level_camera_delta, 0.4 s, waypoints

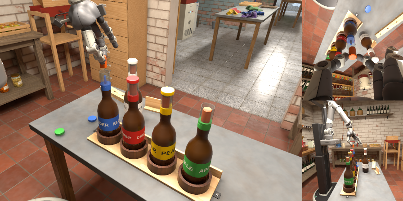R -161 248 702, 29 95 6, 1 -6 100, 20, tips 0 -22 175, 30 105 172, 0 20 177, -30 95 176. Camera 612, 2 52 85, 100 -3 0

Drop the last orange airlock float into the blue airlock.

R501500495499500499486t500507498i500503498m500488496r500500500
